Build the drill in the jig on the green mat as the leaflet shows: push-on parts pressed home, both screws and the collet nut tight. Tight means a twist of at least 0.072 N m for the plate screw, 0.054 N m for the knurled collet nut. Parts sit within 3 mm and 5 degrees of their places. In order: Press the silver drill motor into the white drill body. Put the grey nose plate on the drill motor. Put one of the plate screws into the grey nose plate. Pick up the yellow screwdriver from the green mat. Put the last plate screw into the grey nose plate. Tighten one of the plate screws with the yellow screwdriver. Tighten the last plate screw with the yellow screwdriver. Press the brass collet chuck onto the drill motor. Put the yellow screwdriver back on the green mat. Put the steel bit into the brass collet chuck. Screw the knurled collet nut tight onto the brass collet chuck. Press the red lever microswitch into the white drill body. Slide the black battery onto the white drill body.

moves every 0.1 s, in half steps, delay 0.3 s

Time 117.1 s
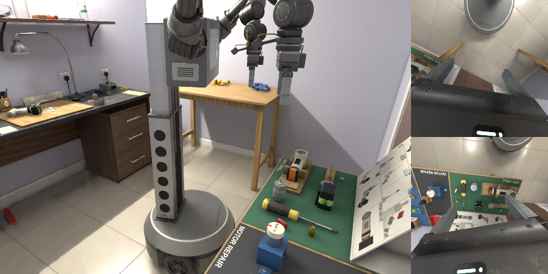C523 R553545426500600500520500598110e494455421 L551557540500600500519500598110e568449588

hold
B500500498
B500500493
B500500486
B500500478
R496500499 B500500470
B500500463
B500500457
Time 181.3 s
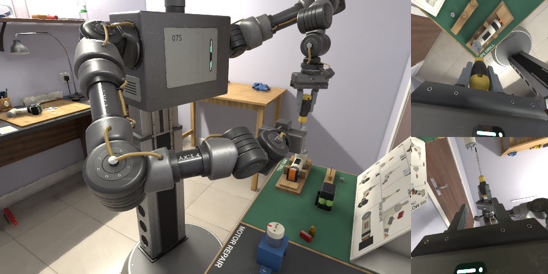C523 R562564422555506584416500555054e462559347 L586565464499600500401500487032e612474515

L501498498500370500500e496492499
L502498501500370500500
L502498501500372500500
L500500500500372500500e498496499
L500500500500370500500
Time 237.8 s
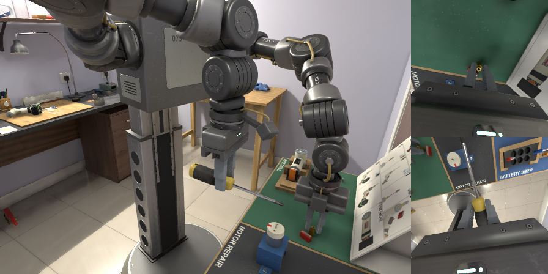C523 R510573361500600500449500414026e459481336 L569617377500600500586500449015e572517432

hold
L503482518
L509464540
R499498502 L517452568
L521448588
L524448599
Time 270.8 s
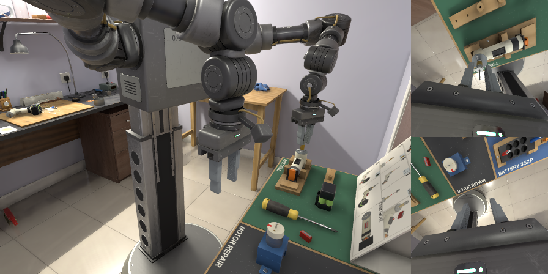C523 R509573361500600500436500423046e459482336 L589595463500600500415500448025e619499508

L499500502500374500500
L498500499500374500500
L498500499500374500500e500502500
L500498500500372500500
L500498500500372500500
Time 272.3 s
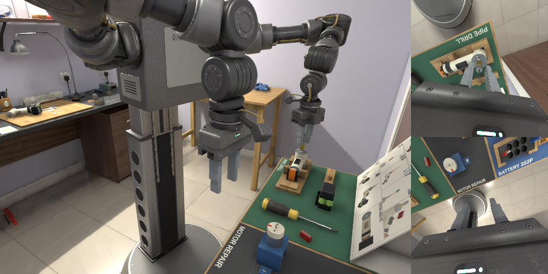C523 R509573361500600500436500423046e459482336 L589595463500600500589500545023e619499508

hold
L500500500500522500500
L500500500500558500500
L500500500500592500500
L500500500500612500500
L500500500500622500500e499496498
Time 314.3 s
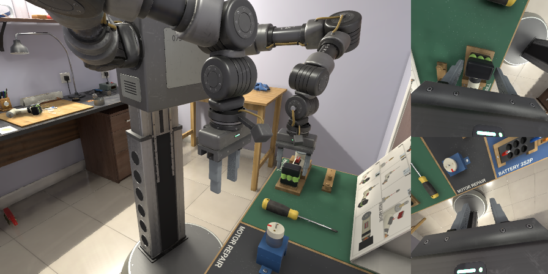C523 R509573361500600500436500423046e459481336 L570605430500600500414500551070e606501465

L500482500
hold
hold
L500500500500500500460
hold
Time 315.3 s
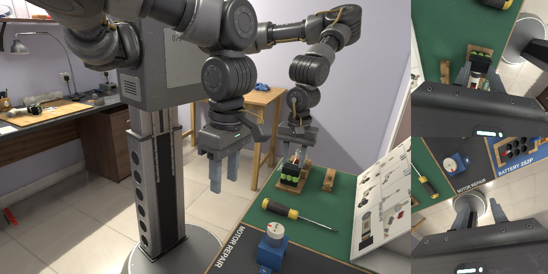C523 R509573361500600500436500423046e459481336 L570599430500600500414500552032e606496466

L499510502
L500518500
L500524500
L500530500
L500532500
hold
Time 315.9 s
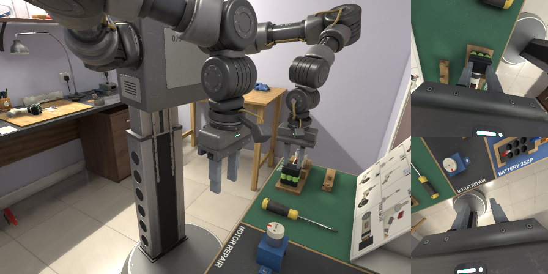C523 R509573361500600500436500423046e459481336 L570600430500600500414500552030e605496466

L501532502
hold
hold
L501506502499500502540
L501476502499500502540
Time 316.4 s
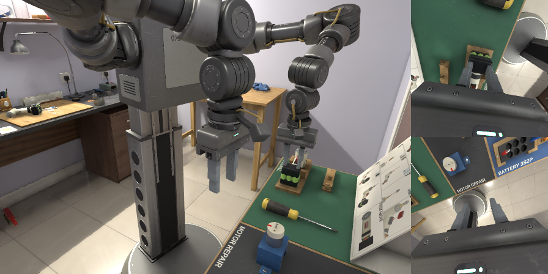C523 R509573362500600500436500423046e459482336 L569600430500600500414500552030e605496465

L500434500498500501540
L500402500498500499540
L498402501498500499530
L498424501e490438518
L500458500
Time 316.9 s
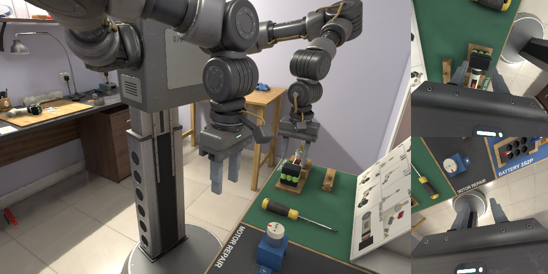C523 R510573361500600500436500423046e458482336 L570595430500600500414499552050e605492467

hold
hold
hold
hold
hold
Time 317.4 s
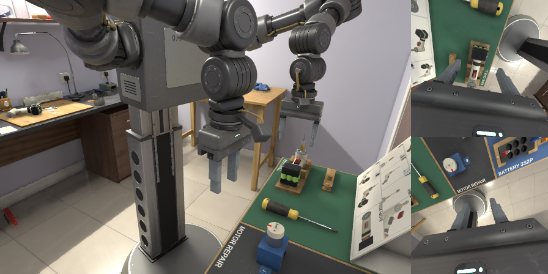C523 R509573361500600500436500423046e459481336 L570579430500600499414500552080e604480471

hold
L500500500
hold
hold
hold
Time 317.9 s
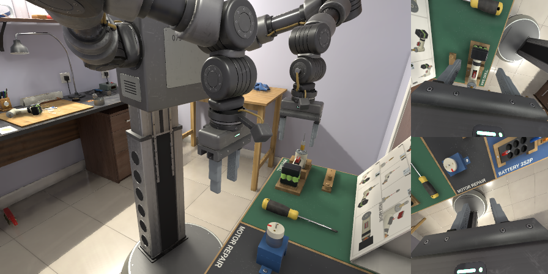C523 R509573361500600500436500423046e459481336 L570579430500600500414500552080e604480471

hold
hold
hold
hold
hold
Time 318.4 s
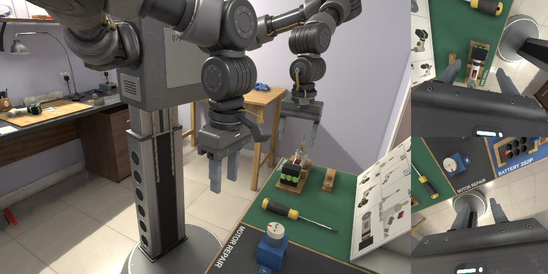C523 R509573361500600500436500423046e459481336 L570579430500600500414500552080e604480471

hold
hold
hold
hold
hold
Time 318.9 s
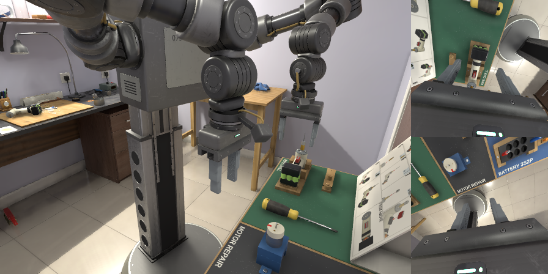C523 R509573361500600500436500423046e459481336 L570579430500600500414500552080e604480471

done
